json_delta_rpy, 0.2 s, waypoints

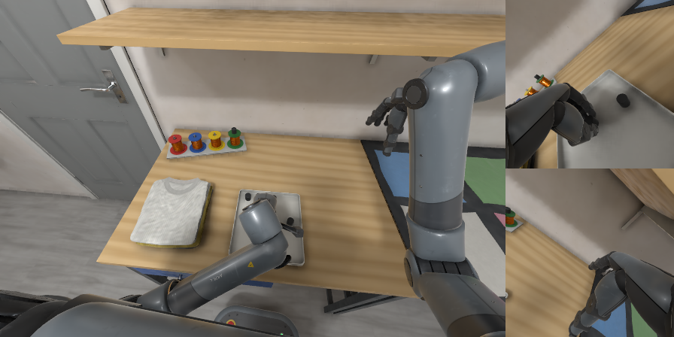R 556 -252 1092, 0 0 -100, 100 0 0, 96, tips 17 -13 122, 29 106 123, 6 107 125, -18 107 121. L 416 8 836, 0 0 -100, -100 0 0, 13, tips 17 -33 122, 25 -62 124, 6 -63 124, -13 -41 57. Base. Head 9 49. Camera 127 12 1400, 65 10 -75, 15 -99 0

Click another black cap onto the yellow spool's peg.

{"right": {"position": {"x": 0.0, "y": -0.2, "z": 0.0}}, "left": {"position": {"x": 10.0, "y": 5.7, "z": 32.2}, "grip": 0.00, "thumb": {"thumb_x": 1.5, "thumb_y": -17.2, "thumb_z": -6.2}, "index": {"index_x": -1.0, "index_y": 8.9, "index_z": -3.1}, "middle": {"middle_x": 0.0, "middle_y": 10.2, "middle_z": -4.2}, "ring": {"ring_x": 0.0, "ring_y": -1.0, "ring_z": -0.9}}, "base": {"forward": 0.1, "left": 0.0, "turn_left": 0.0}, "head": {"pan": 0.1, "tilt": 0.0}}
